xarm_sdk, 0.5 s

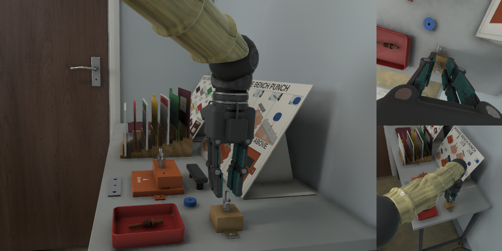R 810 -152 80, 0 0 -100, 100 9 0, 25. Camera 673 -664 287, 12 98 -18, 99 -11 3
arm.set_servo_cartesian([810.1, -152.2, 79.7, 180.0, 0.0, 95.4])
arm.set_gripper_position(188)

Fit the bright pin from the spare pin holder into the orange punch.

arm.set_servo_cartesian([809.2, -153.1, 72.7, 179.9, 0.0, 95.9])
arm.set_gripper_position(0)
